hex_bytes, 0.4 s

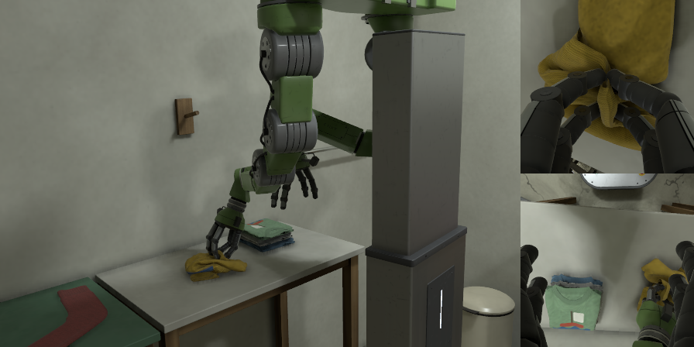R 90 362 1406, 0 100 0, -70 0 -72, 126, tips 18 -74 147, 18 74 147, -18 74 147, -18 -74 147. L -156 536 1429, -40 88 -24, 76 47 45, 0, tips 18 6 147, 18 -9 148, -18 -8 148, -18 8 148. Base. Camera 579, -1 20 98, 100 4 0

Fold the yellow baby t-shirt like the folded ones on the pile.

8008008008008008000008008008008008008008008008008008008007F381280B800800800FFF800800800800800800800800800800800800800800800
